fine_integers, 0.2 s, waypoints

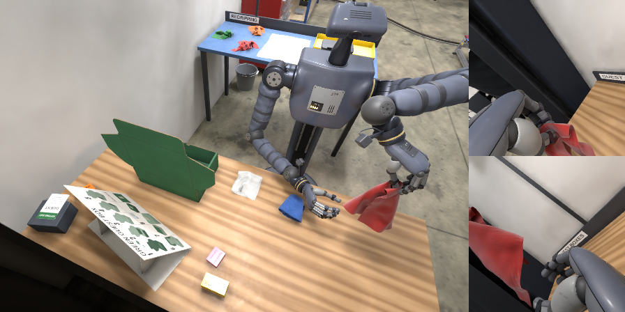R 484 122 189, 13 99 11, 98 -14 12, 35, tips 15 22 124, 21 72 126, 4 72 126, -13 73 122, -28 74 109. L 546 199 442, 13 22 -97, -49 -83 -26, 0, tips 16 -41 123, 21 -55 125, 4 -55 125, -13 -52 122, -28 -53 110. Base. Camera 1003 -134 962, -62 -18 -76, -30 95 2
48350,12165,18927,-11663,-11548,-14538,3474,1479,2210,12449,2089,7159,12564,411,7208,12560,-1269,7266,12158,-2803,7425,10931,54643,19881,44184,-27886,7568,-1017,0,1568,-4143,12259,2109,-5512,12456,379,-5475,12460,-1279,-5158,12205,-2767,-5344,10964,0,0,0

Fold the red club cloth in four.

47955,13128,19264,-11294,-10855,-14842,3484,1493,2219,12447,2085,7137,12562,414,7212,12556,-1266,7271,12155,-2799,7441,10931,54861,19680,45657,-27878,7573,-1024,0,1602,-4925,11974,2065,-4961,12256,389,-5348,12411,-1279,-5150,12204,-2761,-5340,10965,-1,-3,-2
